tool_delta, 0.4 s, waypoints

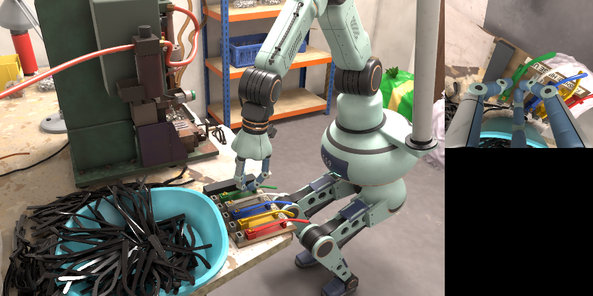R 45 549 787, -12 99 -5, 39 0 -92, 11, tips 0 -21 147, 8 4 147, -9 5 147. Base. Camera 593, -1 49 87, 100 3 0

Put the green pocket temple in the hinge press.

R505499515500500500499t500501500i500500499m501500499 B500500500
